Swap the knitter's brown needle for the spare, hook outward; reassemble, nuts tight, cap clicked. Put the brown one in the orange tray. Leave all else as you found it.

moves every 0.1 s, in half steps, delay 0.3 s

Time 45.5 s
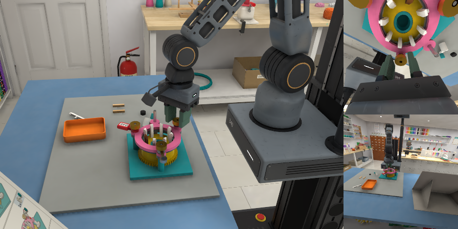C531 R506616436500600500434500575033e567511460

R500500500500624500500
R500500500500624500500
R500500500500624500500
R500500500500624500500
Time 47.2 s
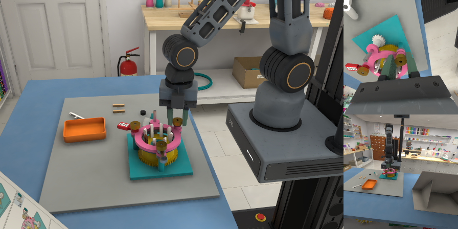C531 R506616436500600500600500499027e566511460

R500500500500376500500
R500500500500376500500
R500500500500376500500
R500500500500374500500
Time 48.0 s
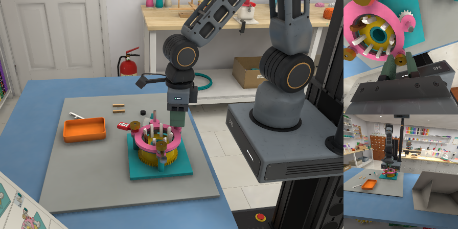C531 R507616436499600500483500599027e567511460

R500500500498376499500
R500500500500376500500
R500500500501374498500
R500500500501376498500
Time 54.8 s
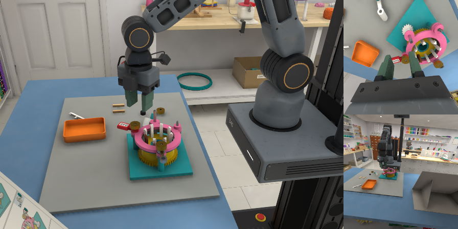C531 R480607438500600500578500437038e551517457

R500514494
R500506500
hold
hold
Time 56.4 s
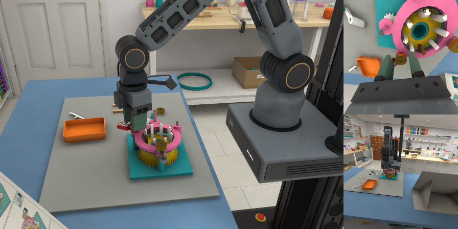C531 R478616432500600500552500415038e546520454

hold
hold
hold
hold
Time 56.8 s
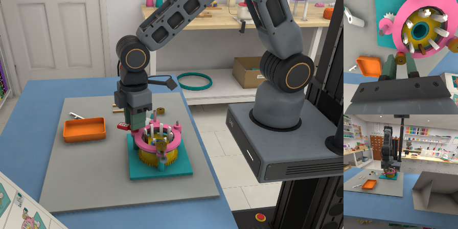C531 R478616432499600500552500415025e546520454

R500500500501450498500
R500500500501400498500
R500500500500376500500
R500500500500376500500
R500500500500376500500
R500500500498376499500
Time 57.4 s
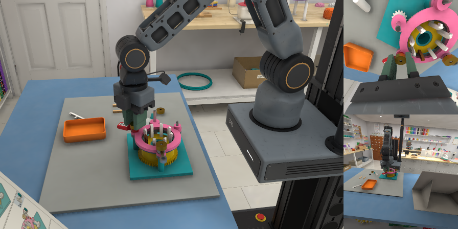C531 R478616432500600500590500456025e546520454

R500498500498376499500
R500498500501376498500
R502498501501374498500
R502498501500374500500
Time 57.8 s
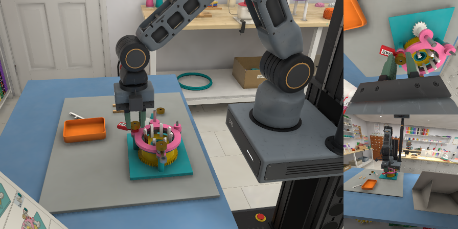C531 R478616432499600499591501542025e546520454

R502498501501376498500
R502500501501376498500
R502500501501374498500
R502498501501374498500
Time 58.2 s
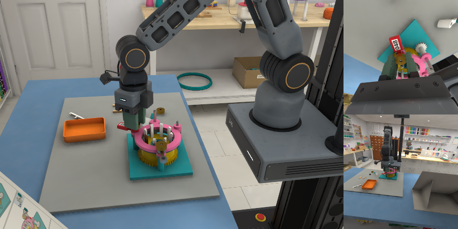C531 R478616432499600500523501597025e546520454

R502498501501376498500
R502498501500376500500
R502500501500376500500
R502500501500376500500
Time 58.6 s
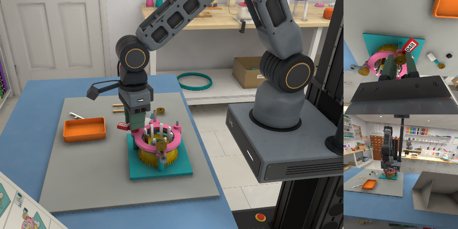C531 R478616432499600500438500578025e546520454

R502500501501374498500
R502500501501374498500
R502498501500376500500
R502498501500376500500
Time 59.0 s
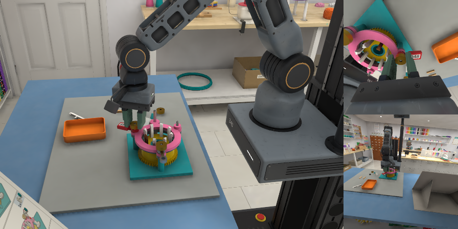C531 R478616432499600499401499512025e546520454

R500498500501374498500
R500498500501374498500
R500498500500376500500
R500500500500384500510
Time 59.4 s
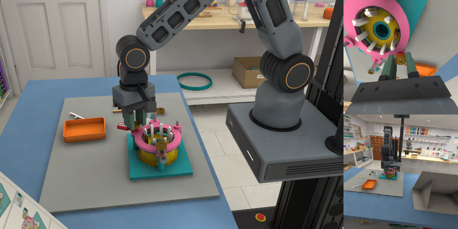C531 R478616432499600500438499422025e546520454

R500500500500426500508
R500500500500470500500
hold
hold
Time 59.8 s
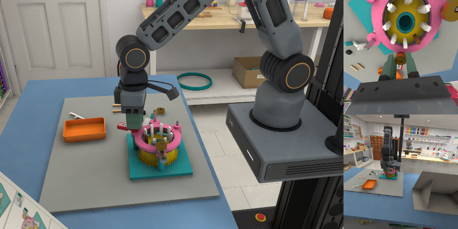C531 R478616432499600500509500400025e546520454

hold
R500500500500508500500
R500500500500550500500
R500500500500596500500
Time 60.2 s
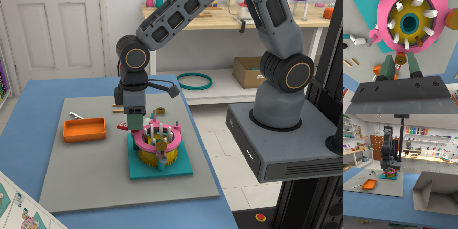C531 R478616432499600500511500401033e546520454

R500500500500620500500
R500500500500624500500
R500500500500624500500
R499500502500626500500
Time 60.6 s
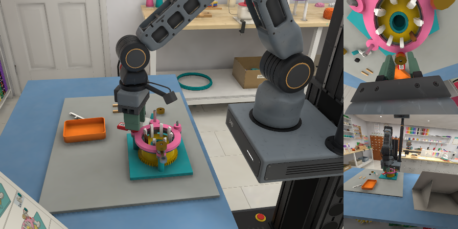C531 R478616432499600500456499410033e546520454

R499500502500626500500
R500500500500624500500
R500500500500624500500
R500500500500624500500
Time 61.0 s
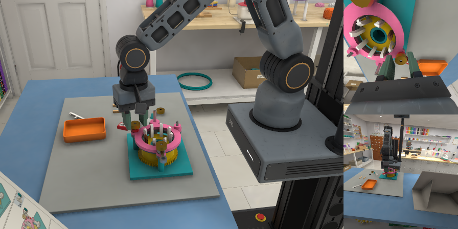C531 R478616432499600499402499479033e546520454

R500500500500624500500
R500500500500624500500
R500500500500626500500
R500500500500624500500
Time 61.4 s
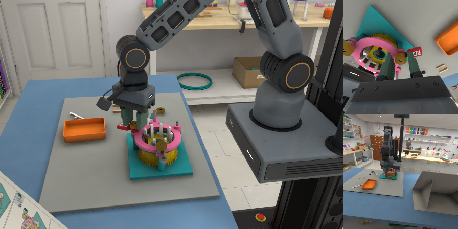C531 R478616432499600499422500563033e546520454

R500500500500624500500
R500500500500624500500
R500500500500624500500
R500500500500624500500
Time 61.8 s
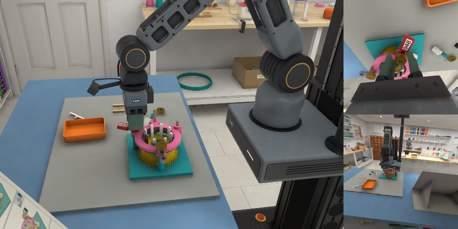C531 R478616432499600500501500600033e546520454

R500500500500626500500
R500500500500624500500
R500500500500624500500
R500500500500624500500
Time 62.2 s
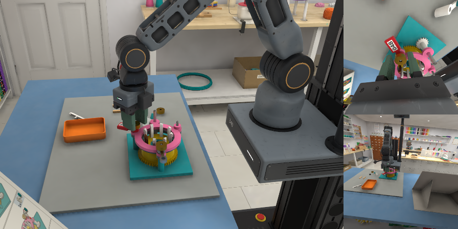C531 R478616432499600500571501570033e546520454

R500500500500624500500
R500500500500616500467
R500500500500574500500
R500500500500530500500
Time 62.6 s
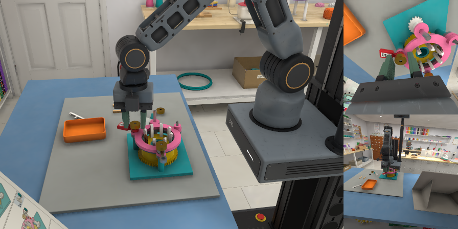C531 R478616432500600500599500487033e546520454

hold
hold
hold
hold
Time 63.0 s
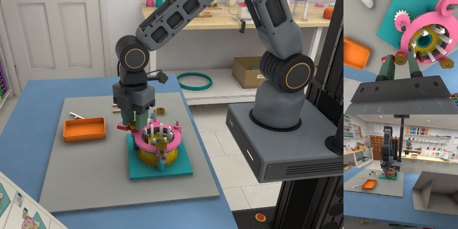C531 R478616432500600499584500446033e546520454

hold
R500498500500492500500
R500498500500450500500
R500498500500404500500
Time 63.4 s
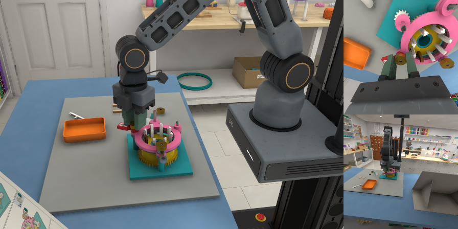C531 R478616432500600499584500446026e546520454

R500498500500380500500
R500498500500376500500
R500498500500376500500
R500498500500376500500
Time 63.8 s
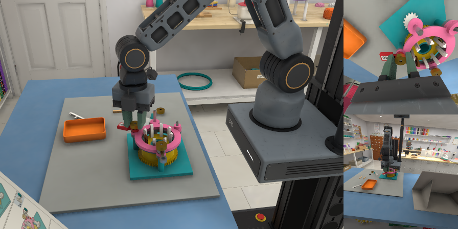C531 R478616432500600500600500499026e546520454

R500498500500374500500
R502498501498374499500
R502498501498374499500
R500498500500376500500
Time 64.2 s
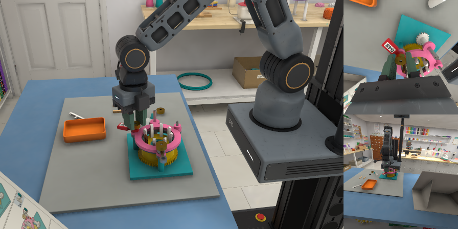C531 R478616432499600500563500578026e546520454

R500498500500376500500
R500498500500376500500
R500498500500376500500
R502498501501376498500
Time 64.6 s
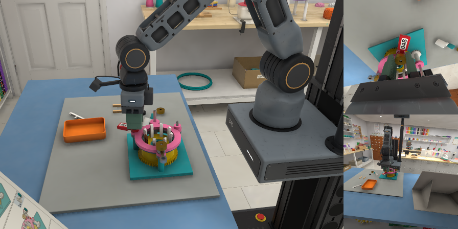C531 R478616432499600499478500598025e546520454

R502498501501376498500
R502498501500374500500
R500498500500374500500
R500498500500376500500
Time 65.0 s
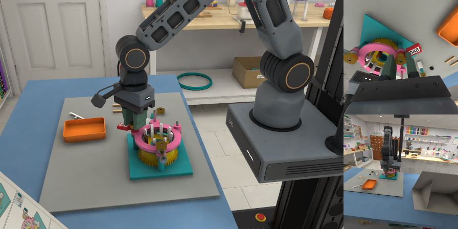C531 R478616432499600500410500544025e546520454

R500498500500376500500
R500498500501376498500
R500498500501376498500
R500498500500374500500
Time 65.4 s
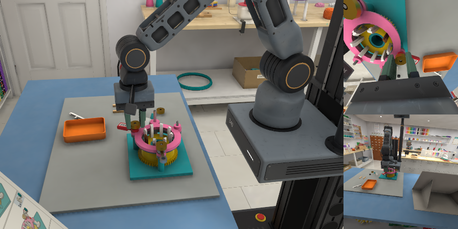C531 R478616432499600500406499467025e546520454

R500498500500374500500
R500498500500382500510
R500500500500426500508
R500500500500470500500
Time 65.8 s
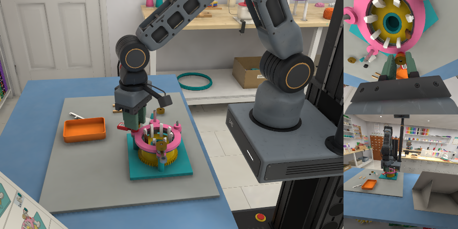C531 R478616432499600500478500403025e546520454

hold
hold
hold
R502500501500550500500
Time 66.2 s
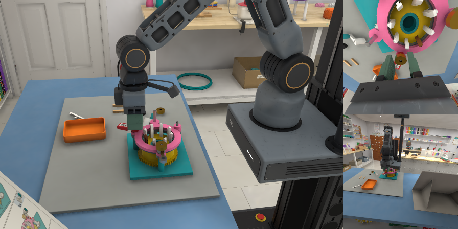C531 R478616432499600500512500401033e546520454

R502500501500600500500
R500500500500624500500
R500500500500626500500
R500500500500626500500
R500500500500624500500
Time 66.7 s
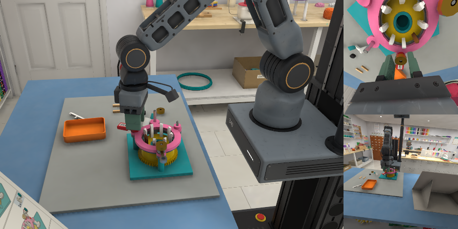C531 R479616432499600500467500406033e546520454

R500500500500624500500
R500500500500624500500
R500500500500624500500
R500500500500624500500
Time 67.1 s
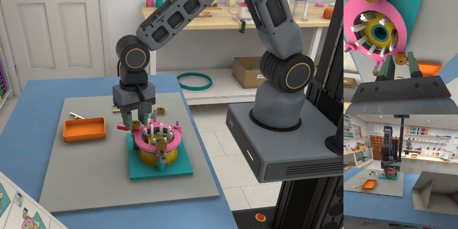C531 R479616432500600500405499468033e546520454

R500500500500626500500
R500500500500626500500
R500500500500624500500
R500500500500624500500
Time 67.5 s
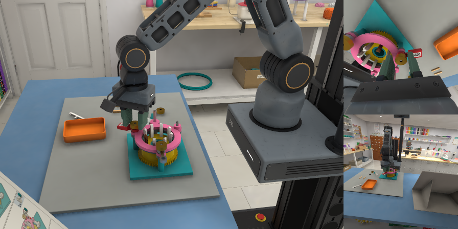C531 R478616432499600499410500544033e546520454

R500500500500624500500
R500500500500624500500
R500500500500624500500
R500500500500624500500
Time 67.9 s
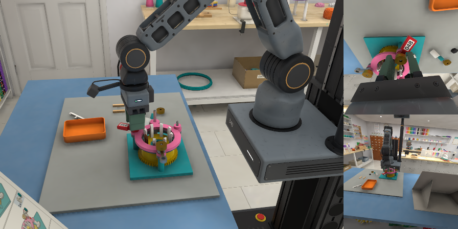C531 R478616432499600499479500598033e546520454

R500500500500624500500
R500500500500624500500
R500500500500624500500
R500500500500618500467
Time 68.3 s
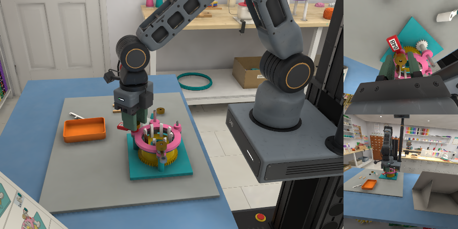C531 R478616432499600500571501570033e546520454

R499500502500576500500
hold
R500500500500504500500
hold
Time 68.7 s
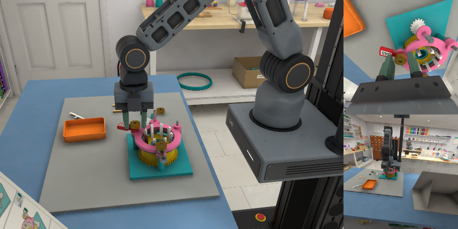C531 R478616432500600499600500493033e546520454

hold
R500500500500492500500
R500500500500450500500
R500500500500404500500
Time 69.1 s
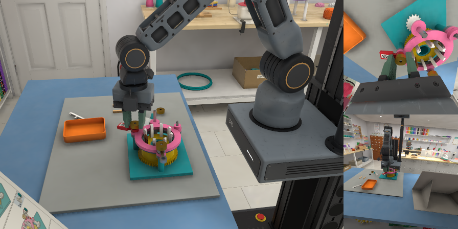C531 R478616432500600499599500488026e546520454

R500500500500380500500
R500498500500376500500
R502500501500376500500
R502500501500376500500
